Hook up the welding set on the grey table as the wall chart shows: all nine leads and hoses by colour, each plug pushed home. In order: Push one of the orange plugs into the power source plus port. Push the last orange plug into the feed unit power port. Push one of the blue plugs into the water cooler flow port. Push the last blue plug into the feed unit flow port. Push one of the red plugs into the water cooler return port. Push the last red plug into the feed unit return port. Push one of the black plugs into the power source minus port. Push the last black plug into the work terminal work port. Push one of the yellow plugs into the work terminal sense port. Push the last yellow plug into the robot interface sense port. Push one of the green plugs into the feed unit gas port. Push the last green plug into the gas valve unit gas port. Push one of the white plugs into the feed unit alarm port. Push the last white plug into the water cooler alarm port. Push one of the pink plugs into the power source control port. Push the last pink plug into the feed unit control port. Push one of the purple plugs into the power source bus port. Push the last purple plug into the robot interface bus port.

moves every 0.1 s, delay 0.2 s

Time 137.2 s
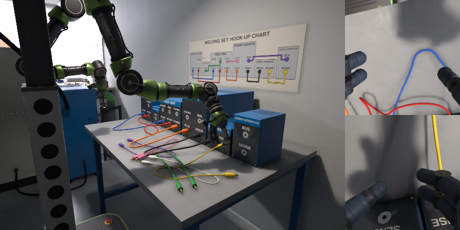C513 R553584463511599507466498594034t500474645i512525646m488525647e457514458 L388557578505600502469500595084t500551645i512450646m488450647e322499507

R505511444500528499500
R501512454500521499500
R500512465500514499500
R498509479
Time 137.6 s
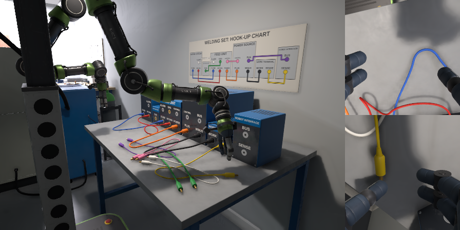C513 R555588443514599504500496600034t500474645i512525646m488525647e464512454 L388557578505600502469500595084t500551645i512450646m488450647e322499507

R499504491
hold
hold
hold
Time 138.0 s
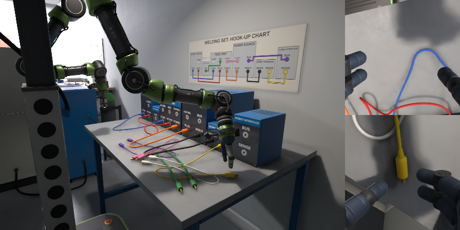C513 R555590437515599503506496600034t500474645i512525646m488525647e465512452 L388557578505600502469500595084t500551645i512450646m488450647e322499507

hold
R500502507500501500500t500503500i500498500m500497500
R501506514t500505499i500497500m500496499
R501512516t500502500i500498500m500498500
R500517512500500501500t500505499i500496499m500495499
R500518503t500499500i500500501m500500501
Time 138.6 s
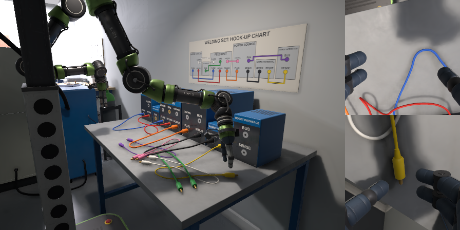C513 R556592440514599503507496600029t500477645i512523646m488522646e466511454 L388557578505600502469500595084t500551645i512450646m488450647e322499507

R499517494m500501500
R498516488t500498501i500501501
R498514486
R498512490
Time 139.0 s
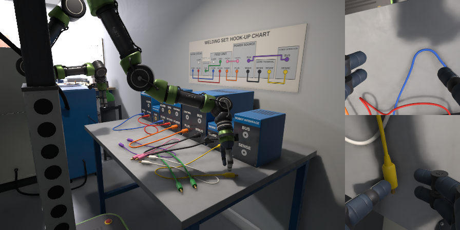C513 R556598441513599503507496600028t500477645i512522647m488522647e470509453 L388557578505600502469500595084t500551645i512450646m488450647e322499507

R498512495
hold
R499504500
hold
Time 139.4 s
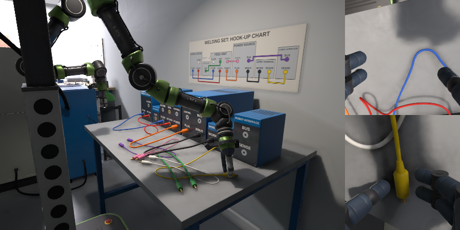C513 R556603438513599503506496600029t500476646i512522647m488523646e472508453 L388557578505600502469500595084t500551645i512450646m488450647e322499507

hold
hold
Rt500505500i500494499m500496500
hold
Rt500505500i500494500m500496500
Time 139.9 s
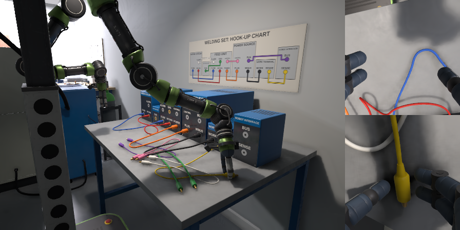C513 R556603438514599503507496600029t500477646i512522647m488523646e472508453 L388557578505600502469500595084t500551645i512450646m488450647e322499507

Rt500505500i500495500m500495500
Rt500505500i500496500
Rt500505500i500495500m500495500
Rt500499500i500499500m500495500
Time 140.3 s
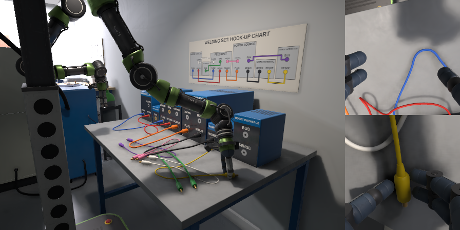C513 R556603438514599503507496600016t500483646i512516647m488517646e472508453 L388557578505600502469500595084t500551645i512450646m488450647e322499507

Rt500506497i500496498m500496498
R499500500t500516493i500488495m500489496
Rt500526487i500481492m500483492
Rt500526486i500479491m500481491
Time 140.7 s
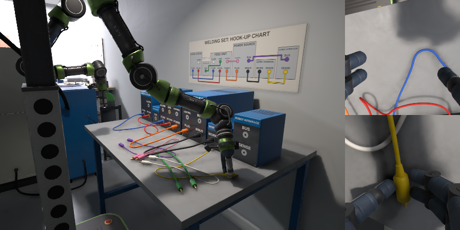C513 R556604438514599503507496600014t500484645i512515646m488515646e472508453 L388557578505600502469500595084t500551645i512450646m488450647e322499507

hold
Rt500524487i500479490m500480491
hold
Ri500478490
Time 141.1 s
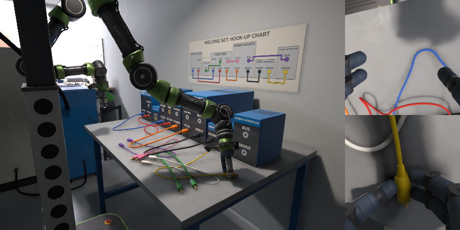C513 R556604438513599503507496600011t500487644i512514646m488515646e472508453 L388557578505600502469500595084t500551645i512450646m488450647e322499507

hold
R500497501
R502486505499496499500
R505472510499491499500
R507462516499480499500
R508459523498471499500
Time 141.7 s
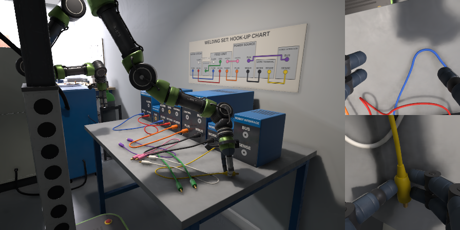C513 R557600439514599503502497600011t500486644i512514646m488515646e470509453 L388557578505600502469500595084t500551645i512450646m488450647e322499507

R509467531498464499500
R511479538498462499500
R516496539499466499500
R521508536499473499500
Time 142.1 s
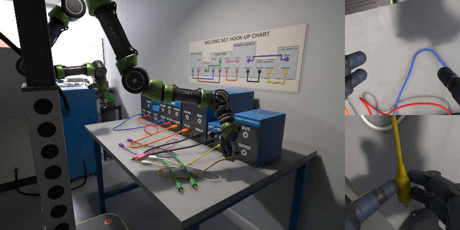C513 R560588449513599506464499593011t500487644i512514646m488515646e463512455 L388557578505600502469500595084t500551645i512450646m488450647e322499508

R523514529500484499500
R521514521t500523488
R514510512
R506504505
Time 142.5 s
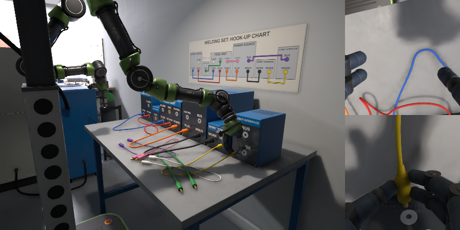C513 R568592460512599508443500582011t500486644i512514646m488514646e470509458 L388557578505600502469500595084t500551645i512450646m488450647e322499507

hold
R498498500500500499500
hold
R499499500
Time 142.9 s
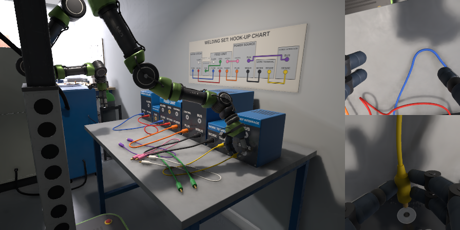C513 R569593461512599508443500582011t500486644i512514646m488514646e472508459 L388557578505600502469500595084t500551645i512450646m488450647e322499507

hold
R501499501
R503499502500500501500
R506499505
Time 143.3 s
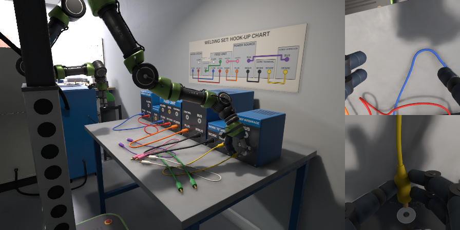C513 R569593462512599508443500582011t500486644i512514646m488514646e472508459 L388557578505600502469500595084t500551645i512450646m488450647e322499507

R508499506500501501500
R509499507499501501500
R510498507
R510498507
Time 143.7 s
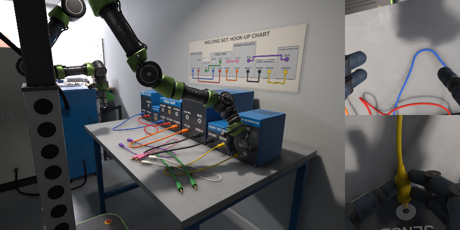C513 R572593463511599508443500582011t500486644i512514646m488514646e477505460 L388557578505600502469500595084t500551645i512450646m488450647e322499507

R509498507
R509498507
R510498507
R511497508
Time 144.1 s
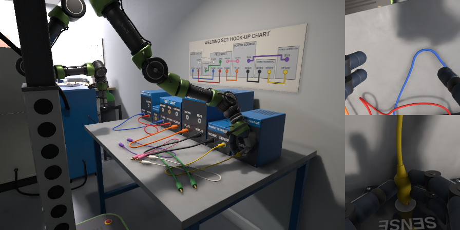C513 R575593466510599507443500582011t500486644i512514646m488515646e482502462 L388557578505600502469500595084t500551645i512450646m488450647e322499507

R510497507
R509497506t500522489m500479490
R508498505
Rt500524487i500479491m500481491
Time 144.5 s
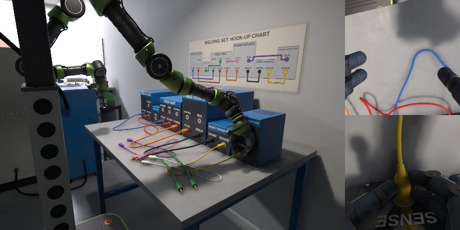C513 R576593466510599507443500582011t500486644i512514646m488515646e486499463 L387557578505600502469500595084t500551645i512450646m488450647e322499507

hold
R507498504
R503498502
R500498500
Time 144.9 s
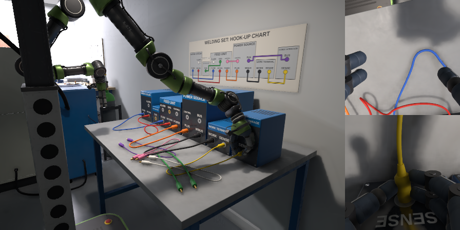C513 R576593466510599507443500582011t500487644i512515646m488515646e486499463 L387557578505600502469500595084t500551645i512450646m488450647e322499507

R498499499
R497499499
hold
hold
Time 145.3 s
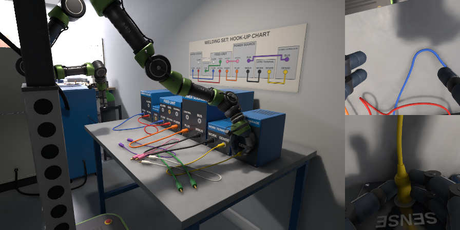C513 R576593466510599507443500582011t500487644i512515646m488515646e483501462 L388557578505600502469500595084t500551645i512450646m488450647e322499507

hold
Rt500517492i500485494m500486495 L513501493500503500500t500495500i500505500m500505500
Rt500505498i500495499m500496499 L530502486500506500500t500488500i500512500m500512500
Rt500499500i500501500m500501500 L547504478500511499500t500488500i500512500m500512500
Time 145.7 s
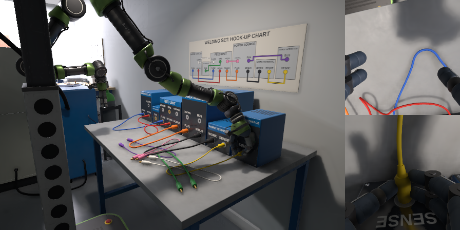C513 R576593466511599507443500582011t500487644i512515646m488515646e483501462 L389557577505600502470500595083t500550645i512451646m488451647e321499509

Rt500498500i500502500m500502500 L558504474500514499500t500488500i500512500m500512500
Rt500497500i500503500m500503500 L564505470499516499500t500488500i500512500m500512500
R498497498t500496500i500505500m500504500 L567504468499518499500t500488500i500512500m500512500
R493485494t500485501i500513500m500513500 L567504467498519499500t500497500i500502500m500503500
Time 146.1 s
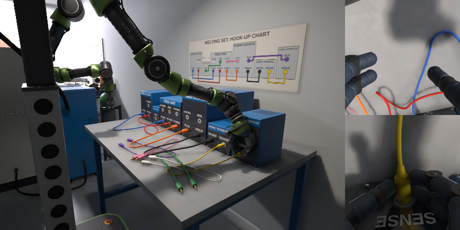C513 R576593466511599507443500582017t500483644i512517647m488517646e483502462 L408559570506600501484500599052t500535646i512466647m488465647e323507533

R486469490t500478501i500520500m500520500 L567504467498520499500t500488497i500509498m500510498
R476454488t500473501i500525500m500526500 L566504467498521499500t500498500i500502500m500502500
R465446487t500478500i500522499m500522500 L566504468498522499500t500489497i500509498m500509498
R453448490500498500500 L566504468498523498500t500502501i500501501m500500501
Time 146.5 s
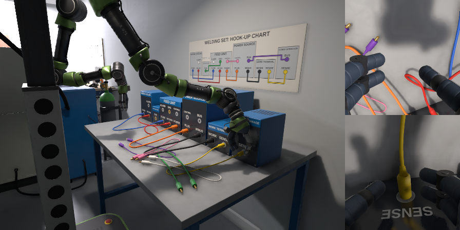C513 R572585464511599507443500582057t500462646i512536647m488536647e473507460 L432561558506600499508501600033t500525644i512474646m488475646e341514543

R443454496500497501500 L566504469499523498500t500495499i500504499m500505499
R437464507500495502500i500503500m500503500 L567504469499522498500t500504502i500498501m500498501
R435471520500495502500 L567504469498522499500
R438479534499494502500 L567506470498521499500
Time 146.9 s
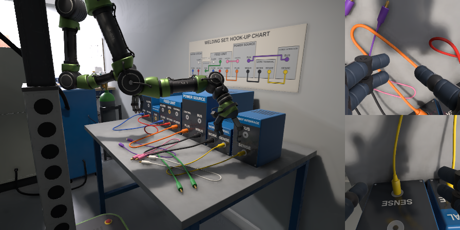C513 R554569462511599507441500581083t500449645i512550646m488550647e453515456 L455562547506600496535502594028t500522644i512477646m488478646e361518543

R442484544499493502500 L566509470498521499500
R441488543499493502500 L561520472499520499500
R436490533499492502500 L554533475499518499500
R431492512499492502500 L541544481499515499500
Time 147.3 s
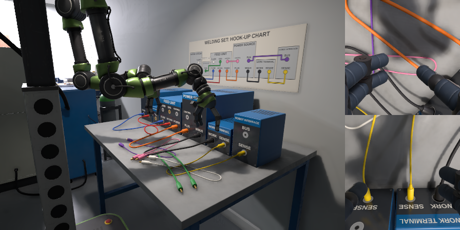C513 R534563474508599507435500576084t500449645i512550647m488550647e437518454 L479566537504600493557504582033t500526646i512475646m488476647e381517540

R428494493499492502500 L529548486499513498500
R427494480500493502500 L517544492499510498500
R428494474500493502500 L510536495499507498500
R429495472499493501500 L505523498
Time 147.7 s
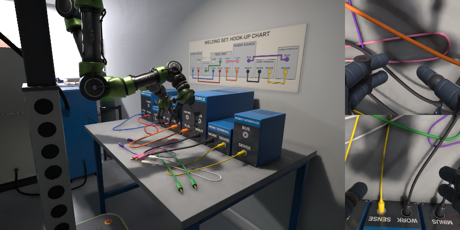C513 R510560475506600506428500570084t500449645i512550647m488550647e417517445 L491582531503600491570504571033t500526646i512475646m488475647e392515538

R431495472499493501500
R435495474499494501500
R442496477499495501500
R452496481
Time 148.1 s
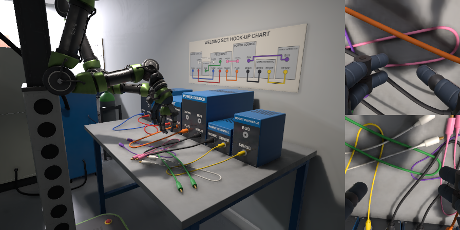C513 R486559465505600505423500564084t500449645i512550647m488550647e394508432 L493587530504599490572504569033t500526646i512475646m488475647e395514538

R463497486500498501500
R477498491
hold
hold
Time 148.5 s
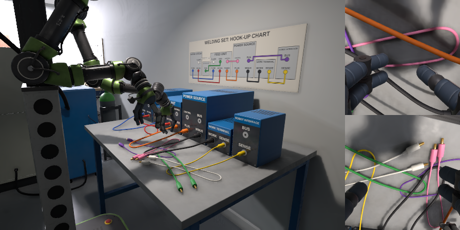C513 R472558459504600505421500561084t500449645i512550647m488550647e382499423 L493587530504599490572504569033t500526646i512475646m488475647e394514538

hold
hold
hold
hold
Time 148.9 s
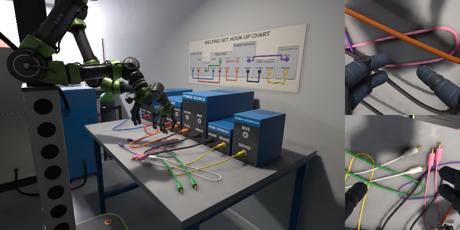C513 R471558459503600505421500561084t500449645i512550647m488550647e381499423 L493587530504599490572504569033t500526646i512475646m488475647e394514538

R498500500
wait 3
B500498497
B501493487
B502485473
B502478460
